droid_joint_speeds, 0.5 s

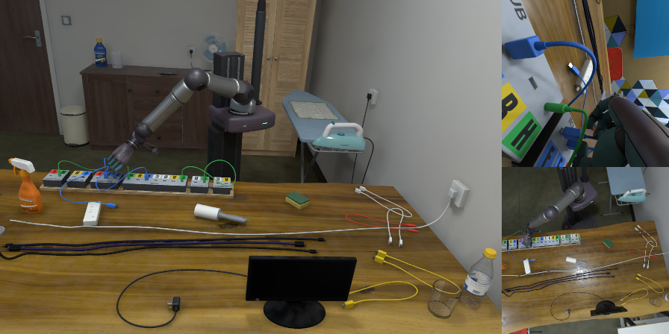R joints 68 72 -36 84 -42 -42 1, 79 -668 840, -33 -58 -74, 88 -48 -1, 11, tips 18 29 107, 17 65 107, 6 43 74, -10 40 66, -21 39 59. Torso joints 735. Base. Camera 1684 -979 1647, -75 49 -43, 52 85 7

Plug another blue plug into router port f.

[0.01, 0.01, 0.00, -0.02, -0.01, 0.00, 0.01, 0.96, 0.000, 0.010, 0.001, 0.003, -0.008, 0.002, -0.002, 0.000, 0.000, 0.000, 0.000, 0.000, 0.000, 0.000, 0.000, 0.000, 0.000, 0.000, 0.000]
